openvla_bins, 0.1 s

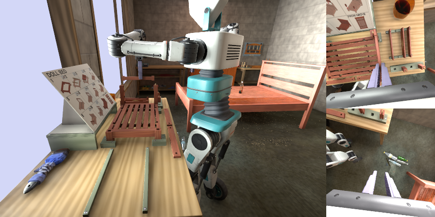R 268 -349 1390, -1 93 36, -16 -36 92, 30. L -151 -211 1018, -1 93 36, -7 -36 93, 7. Base. Camera 425, 1 -93 -36

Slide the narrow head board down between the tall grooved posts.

128 128 128 128 128 128 60 129 133 129 128 128 128 0 128 128 128
